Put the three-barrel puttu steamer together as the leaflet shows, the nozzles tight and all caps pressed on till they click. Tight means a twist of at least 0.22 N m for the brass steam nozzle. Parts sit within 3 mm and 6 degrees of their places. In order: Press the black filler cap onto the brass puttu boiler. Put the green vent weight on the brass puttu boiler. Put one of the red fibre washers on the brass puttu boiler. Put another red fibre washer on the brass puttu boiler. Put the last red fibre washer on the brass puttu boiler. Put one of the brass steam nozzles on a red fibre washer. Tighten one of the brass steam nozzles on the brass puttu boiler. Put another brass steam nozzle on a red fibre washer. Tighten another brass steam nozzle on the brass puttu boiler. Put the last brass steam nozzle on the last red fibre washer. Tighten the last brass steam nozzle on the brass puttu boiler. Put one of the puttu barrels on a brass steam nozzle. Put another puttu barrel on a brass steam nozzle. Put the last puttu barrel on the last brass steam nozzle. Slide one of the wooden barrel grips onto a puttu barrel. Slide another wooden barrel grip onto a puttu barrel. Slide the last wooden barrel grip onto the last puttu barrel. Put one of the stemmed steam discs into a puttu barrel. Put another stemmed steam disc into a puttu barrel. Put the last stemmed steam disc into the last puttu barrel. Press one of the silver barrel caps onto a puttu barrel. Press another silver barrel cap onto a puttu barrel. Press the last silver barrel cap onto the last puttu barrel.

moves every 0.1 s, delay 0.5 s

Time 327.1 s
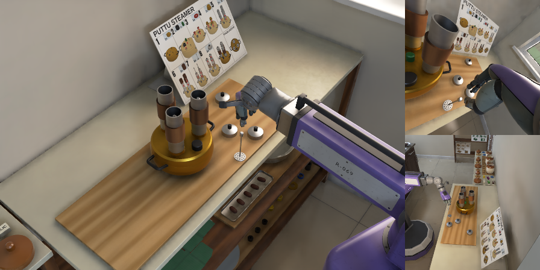C546 R529745503500600500493500600018t515531622i524564623m506564623r491531578l482532570e553696458

R501500500
hold
hold
hold
R501504500
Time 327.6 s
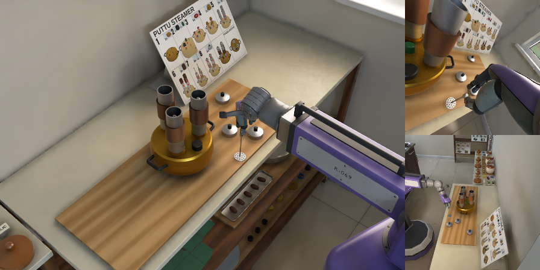C546 R529752503500600500493500600018t515531622i524564623m506564623r491531578l482532570e553702458

R501509500
R501512500
R501512500t500503499i500497499m500499500
R501508500t500506500i500494499m500495500
R501504500i500495499
Rt500504500i500498500m500495500
Ri500498500m500496500
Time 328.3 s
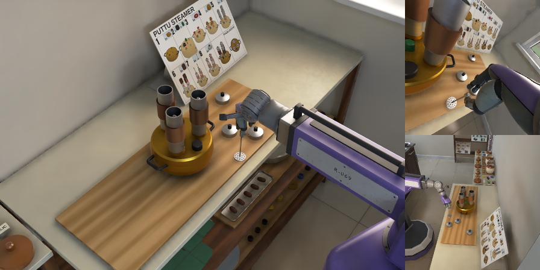C546 R529755503500600500493500600018t515531622i524564623m506564623r491531578l482532570e553703458

Rt500503498m500499499
Rt501506497i499498499m500498498r500499496l501500497
Rt500505498m500499499l502499496
Rt500505499i499498499m500496499r500499496
Rt500505499i500497499r500499496l501499496
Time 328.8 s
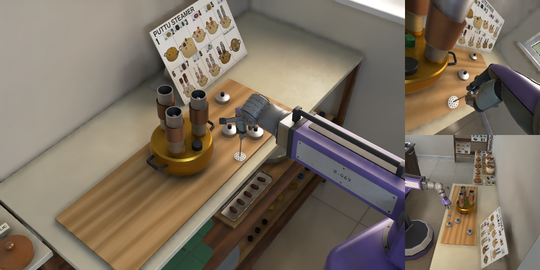C546 R529758503500600500493500600007t515537622i524559622m506559623r491531578l482532570e553706458

Rt500506498i500496499m500495498r500499496l501499496
Rt500507498r500499496l501499496
Rr500499496l501500497
Ri499498500r500499496l501500498
R501499500r500499496l501500498
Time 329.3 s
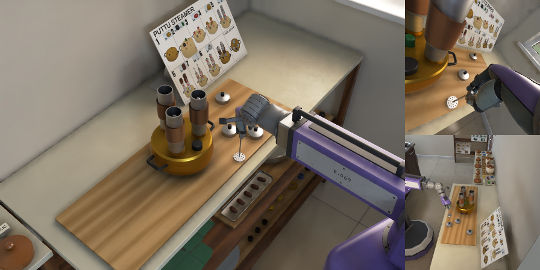C546 R529758503500600500493500600004t515538621i523558621m506559623r491530574l483531565e553706458

R501498500r500499496l500501498
R501494500
R501487500
R501477500r500500497
R500464500
R499453501
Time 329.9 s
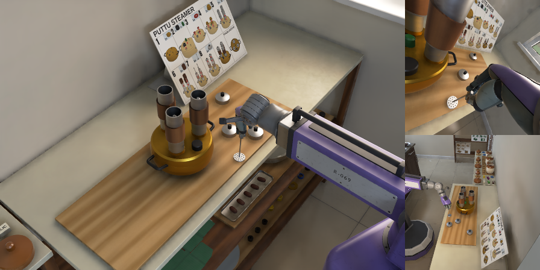C546 R529758503500600500493500600004t515539622i523557622m507559623r492529569l484530560e553706458

R498445501499500500500
R496442501t500507497i500497499m499495498r500501498l501500500
R494440502t500509497i500496499m499494498
R491440503500498500500t500510496r500501498
R487441504500494500500i499496499m500494497r500500497
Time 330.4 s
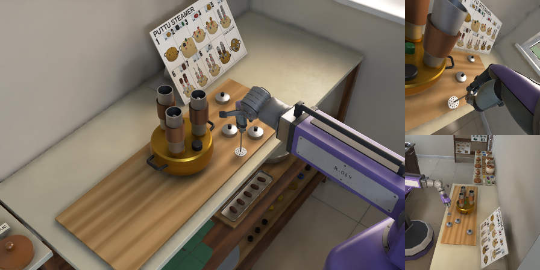C546 R529747503500600500493500600004t515539622i523557622m507559623r492528566l483531558e552696458

R483443504500489500500i499496499m500493497
R478444505500485500500t499507497i499497499m500494498
R471449507500484500500t499506498i499498499m500495498
R463456510500484501500r499501499
R456467511500484501500t500505498i500499500m500496498l500500502
